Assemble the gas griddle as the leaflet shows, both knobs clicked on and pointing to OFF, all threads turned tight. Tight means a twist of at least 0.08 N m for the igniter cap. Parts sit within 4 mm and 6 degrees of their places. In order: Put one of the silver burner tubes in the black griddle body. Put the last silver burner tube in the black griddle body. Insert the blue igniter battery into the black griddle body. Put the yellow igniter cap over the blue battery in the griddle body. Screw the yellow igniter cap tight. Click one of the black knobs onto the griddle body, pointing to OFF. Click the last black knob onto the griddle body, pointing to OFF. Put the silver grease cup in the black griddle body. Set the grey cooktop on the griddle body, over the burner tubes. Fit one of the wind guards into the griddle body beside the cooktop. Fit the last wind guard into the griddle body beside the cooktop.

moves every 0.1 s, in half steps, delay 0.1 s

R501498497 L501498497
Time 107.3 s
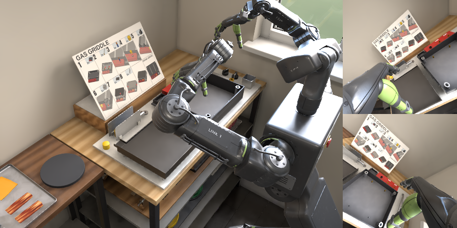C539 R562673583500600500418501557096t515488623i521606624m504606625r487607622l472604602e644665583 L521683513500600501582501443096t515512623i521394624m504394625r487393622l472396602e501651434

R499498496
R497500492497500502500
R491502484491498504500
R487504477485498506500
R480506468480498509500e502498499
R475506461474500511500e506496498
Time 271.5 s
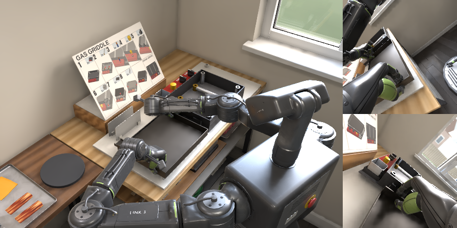C539 R505744545519595525555468578001t515540623i523555624m506555623r490540565l479539558e556693495 L489744465499600502441501419000t515460622i523445624m506444623r490460565l479461558e451691375

Rt504526487i498489495r500500497l501501498 Lt504475487i497514494m500510495r500500497l501499498
Rt504527486i498487494m499489494r500500497l500500498 Lr500500497l500499498
Rl500500498 Lt503475487l500500498
Rr500501497l500500498 Lr500500497l500500498
Rr500501497l500501498 Ll500499498
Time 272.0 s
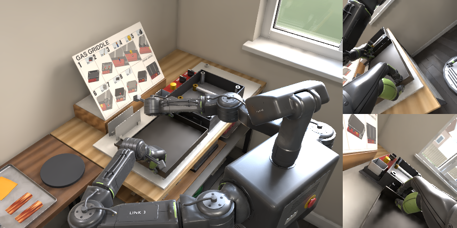C539 R505744545519595525554468578000t515541623i523554624m505554623r490540560l479540554e556693495 L489744465499600502441501419000t515459622i522447624m507446622r490460560l479460554e451691375

hold
R507494503 L504494502m498509496r500499498l500499498
R507490503r499501499l500501499 L504492502
R507488503 L504490502
R507486503 L504486502500500500500r499498499l500499500
R508482502503502501500m500490495r500501499 L504484502
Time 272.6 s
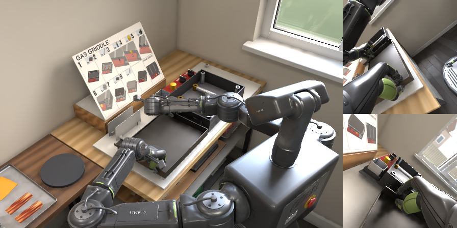C539 R505744545519595525554469578000t515541623i524554624m505554623r490542557l478541551e556692496 L489744465499600501441500419000t515459622i522447624m506446623r491459557l478459551e451691375

R508480502 L504482502t504473487i498516493m499511494
L504482499
R505482497t503528486i497486494m500488494
hold
L503488498
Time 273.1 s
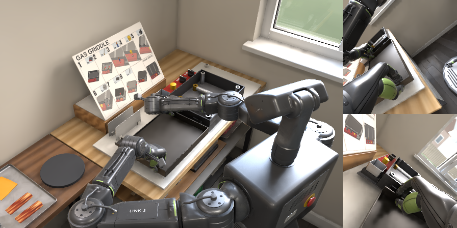C539 R505743546520595525555468577000t515541623i524554624m506554624r490543556l478541551e556692496 L489743466499600501441500419000t514458622i521446625m505446624r490457556l478458551e451691375

R505482497
hold
hold
R505490497
hold
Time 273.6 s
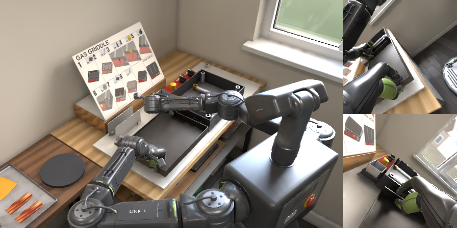C539 R505741546520595525555468577000t516541623i525553624m508554624r490543556l478541551e556691496 L489742466499600501441501419000t514458623i520446625m505446624r490457556l478458551e451691375

Rt505537478i495483491m497485491 Lt505466480i498521489m500516491
Rt505538476i495482490m497484490 L503482498t506465478i498522488m500517490
R505486497t506539476i495480490m497482489 L503480498t506464478i497523488m500518490
R506480498m499482489 L506478498i495522489
R506476498 L506478498
R506476498 L503476498
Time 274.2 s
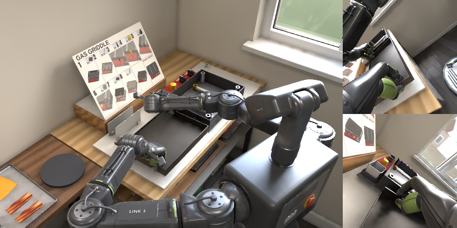C539 R505740546519595525555468577000t515542623i522553625m506553624r490543556l478541551e556691497 L489740466499600502441501419000t515459623i523447625m505447624r490457556l478458551e451690374

R505478497 L503480498
hold
hold
hold
R506490498
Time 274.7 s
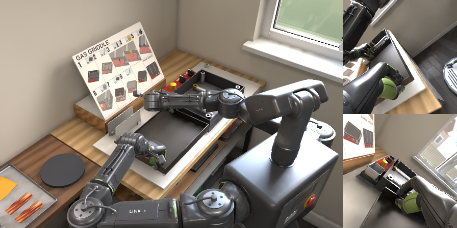C539 R505738546519595525555468577000t515541623i522553625m506553624r490543556l478541551e557689497 L489738465499600502441501419000t515459623i524447625m505447624r490457556l478458551e451690374

hold
hold
R506476498t507541473i496479488m498481488 L503474498t506461475i494523487m500518488
R506458498t507543472i496478488 L503458498t506459474i494524487m500519488
R506440498m498480487 L504442499t506459473
R507434495t507543471 L505436497i494524486m499519487
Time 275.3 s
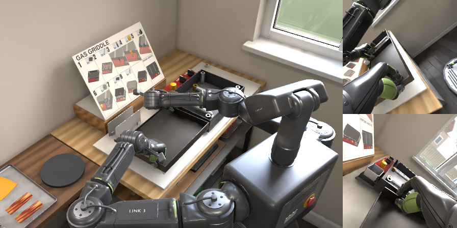C539 R505735546520595525555468577000t515541623i523553624m507553624r490543556l478541551e557688497 L489735466499600502441501419000t515458623i523447625m505447624r490457556l478458551e451688374

R507428495 L503428498e498470508
R505428497 L503428498e500470510
R505432497e494478492 L504432499e500476510
R505440497e494474492 L504442499e502480510
R507466495e494478492 L503464498e503490508
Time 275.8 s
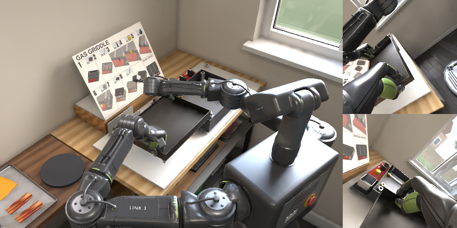C539 R505719546519595526555468577000t515542623i523553625m506553624r490543556l478541551e558680498 L489719466499600502441501419000t515458623i524447625m507447624r490457556l478458551e451682375

R503476498e496488491 Le502494506
Re493500490
hold
hold
hold
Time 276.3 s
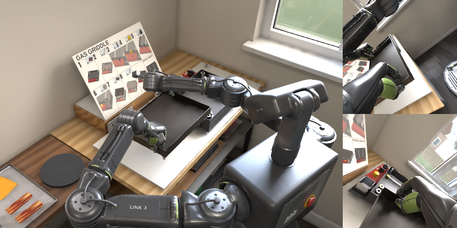C539 R505715546519595525555468577000t515542623i523553625m506553624r490543556l478541551e558677498 L489716466499600501441501419000t515459623i524447625m507447624r490457556l478458551e451680376

hold
hold
R508490497 L505488497
hold
R508488497
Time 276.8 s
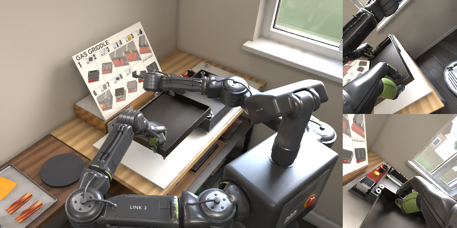C539 R505715546519595525555468577000t515542623i523553625m506553624r490543556l478541551e558677498 L489715465499600502441501419000t515458623i524447625m507447624r490457556l478458551e451680376

hold
hold
hold
R522490511 L521490512
R543490526 L540490526
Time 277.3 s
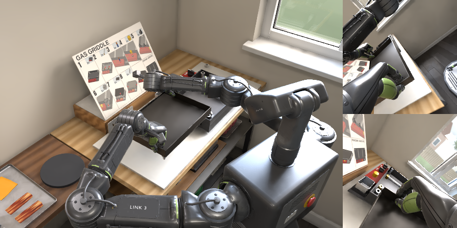C539 R505715546519595525555468577000t515542623i523553625m506553624r490543556l478541551e558677498 L490715466499600502441501419000t515459623i524447625m507447624r490457556l478458551e451680376

R556492539 L556488539
R562492544e549492539 L562488544
R565490545e551492538 L562490544
R564486543e550494533 L561490543e512484567
R561488543e549496529 L560490541e516486569
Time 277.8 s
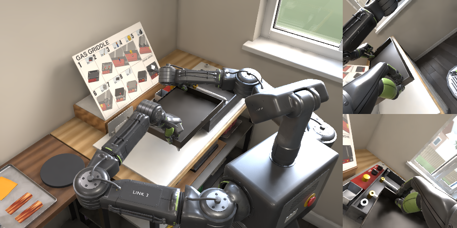C539 R520715558519595525555468577000t515542623i523553625m506553624r490543556l478541551e571676510 L504715477499600501441500419000t515458623i524447625m507447624r490457556l478458551e452679391

R561488543e548496527 L558488542501502502500e522490570
R561488543e548498523 L558490542e523490569
R560490544e546498521 L560490544t507459473i494525486e530492567
R560488544e544498518 L561490543500500500500e531494566
R561488543e543498516 L560488541e534490564
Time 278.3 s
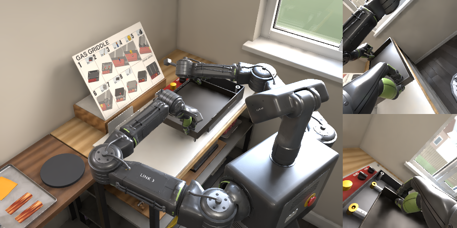C539 R536715570519595525555468577000t515542623i523553625m506553624r490543556l478541551e586675518 L520715490499600501440500420000t515458623i523447625m507447624r490457556l478458551e458676409

R560488541e539500514 L558488542e538488561
R558488542e540498511 L558490542e542492561
R557486541e537496508 L557490541e543494558
R556486539e535498508 L556488539e545494554
R550488533e528500505 L550488533e543496548
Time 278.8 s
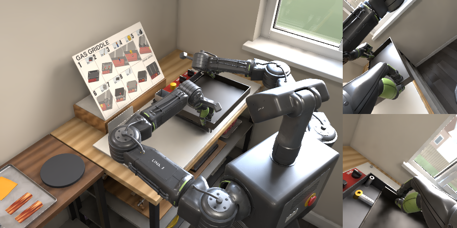C539 R553715583519595525555469577000t515542623i523553625m506553624r490543556l478541551e600675522 L536715503499600501440500420000t515458623i523447625m507447624r490457556l478458551e469674426

R541488528e521500502 L541488528e537498540
R521488512e508500502 L522490511e521500520
R504488499e497500499 L506488498e507500507
R497488492e492502498 Li494526485e501498502
Re490498500
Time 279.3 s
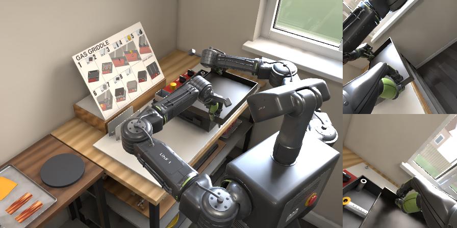C539 R560715589519595525555468577000t515542623i523553625m506553624r490543556l478541551e606675523 L544715509499600501440500420000t515458623i523447625m507447624r490457556l478458551e476673434

L498490494
hold
hold
B507497500
B518491501
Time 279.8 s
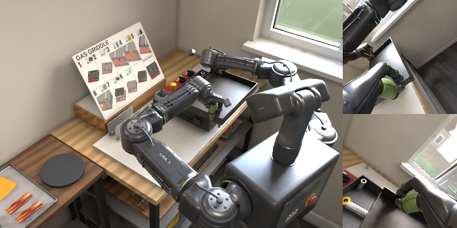C539 R560715589519595525555468577000t515542623i523553625m506553624r490543556l478541551e607674523 L544715509499600501440500420000t515458623i524447625m507447624r490457556l478458551e476673434

B530486501
B538483502
B541481502
B539482502
B532485501
